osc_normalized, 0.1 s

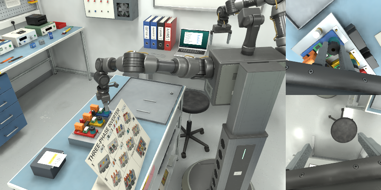R 456 -3 348, 0 0 -100, 0 100 0, 110. L 80 783 108, 2 0 -100, -95 -31 -1, 26. Base. Camera -1037 593 928, 83 -3 -55, -5 -100 -3

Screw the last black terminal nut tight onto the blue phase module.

[0.000, 0.000, 0.000, 0.000, 0.000, 0.000, -1.00, 0.000, 0.000, 0.000, 0.000, -0.003, -0.314, 1.00, 0.000, 0.000, 0.000]
